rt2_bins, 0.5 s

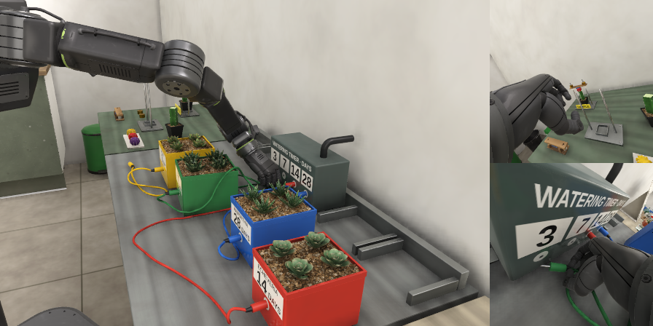R 529 -513 825, 24 -3 -97, -13 -99 0, 0, tips 14 30 91, 16 44 92, 5 38 53, -8 34 48, -18 35 43. L 553 261 1070, 53 -33 -78, -84 -12 -53, 14, tips 14 -20 91, 14 -58 91, 5 -37 63, -8 -34 56, -18 -32 50. Base. Camera -306 -1021 1300, 75 54 -38, 59 -81 1

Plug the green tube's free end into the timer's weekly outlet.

0 149 174 148 132 117 134 255 128 128 128 128 128 128 128 128 128 128 129 127 128 128 128 128 128 128 128 128 128 209 128 128 128 128 128 128 128 128 128 128 128 128 128 128 128 128 128 128
